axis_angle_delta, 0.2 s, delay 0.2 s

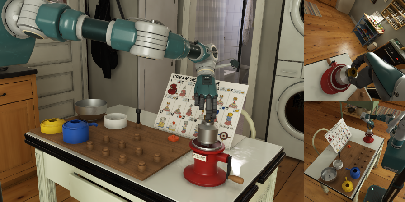R 414 -580 1001, 1 0 -100, -87 -49 -1, 26, tips 14 25 124, 24 66 125, 7 66 125, -10 42 56, -22 42 51. Camera -517 -962 1329, 80 53 -27, 56 -83 2

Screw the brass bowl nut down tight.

position: -0.2 0.0 -0.2; rotation: 0.02 0.03 -1.00 29.3; gripper: 1.0; thumb: 0.3 1.9 -0.5; index: -0.1 -0.6 -0.2; middle: 0.0 -0.7 -0.3; ring: -0.1 0.1 0.0; little: 0.0 0.0 0.0
